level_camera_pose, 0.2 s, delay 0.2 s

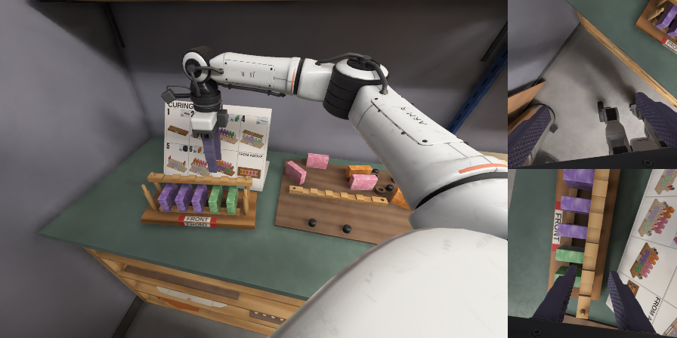R -114 349 450, -2 100 0, 7 0 100, 48. L -415 129 121, 0 100 0, 81 0 59, 128. Base. Head -36 40. Camera 533, 0 64 77, 100 0 0
R471587362498600500507500600048 L396532280500600500581500559128 B500500500 E500500

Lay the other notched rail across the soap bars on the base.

R495591364499600500510500600048
